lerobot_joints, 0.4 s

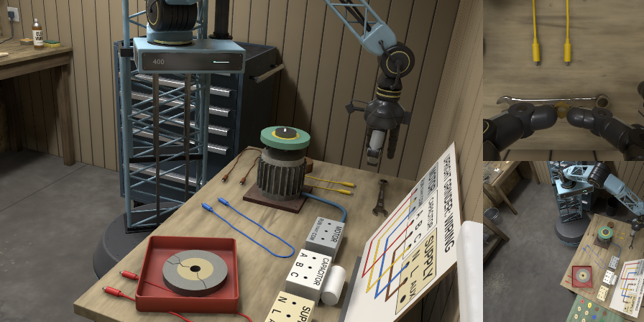R joints -17 57 34 86 -39 49 -74, 659 466 94, 1 -1 -100, -75 66 -1, 9, tips 0 -19 158, 30 95 176, 0 14 160, -30 97 176. Torso joints 564. Base. Camera 1642 -234 575, -87 28 -40, 28 96 7
{"j1.pos": -16.8, "j2.pos": 56.5, "j3.pos": 33.6, "j4.pos": 86.4, "j5.pos": -38.8, "j6.pos": 49.0, "j7.pos": -74.2, "grip.pos": 6, "thumb_x.pos": 0.0, "thumb_y.pos": -19.1, "thumb_z.pos": 158.2, "index_x.pos": 30.3, "index_y.pos": 94.9, "index_z.pos": 176.0, "middle_x.pos": 0.0, "middle_y.pos": 13.6, "middle_z.pos": 160.0, "ring_x.pos": -30.3, "ring_y.pos": 96.6, "ring_z.pos": 176.0, "t1.pos": 564.1, "forward.pos": 0.0, "left.pos": 0.0, "turn_left.pos": 0.0}

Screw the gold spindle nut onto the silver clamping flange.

{"j1.pos": -12.1, "j2.pos": 51.9, "j3.pos": 40.5, "j4.pos": 87.2, "j5.pos": -38.8, "j6.pos": 55.9, "j7.pos": -92.2, "grip.pos": 0, "thumb_x.pos": 0.0, "thumb_y.pos": -14.1, "thumb_z.pos": 155.8, "index_x.pos": 30.3, "index_y.pos": 94.6, "index_z.pos": 176.1, "middle_x.pos": 0.0, "middle_y.pos": 5.7, "middle_z.pos": 155.9, "ring_x.pos": -30.3, "ring_y.pos": 96.3, "ring_z.pos": 176.1, "t1.pos": 564.1, "forward.pos": 0.0, "left.pos": 0.0, "turn_left.pos": 0.0}
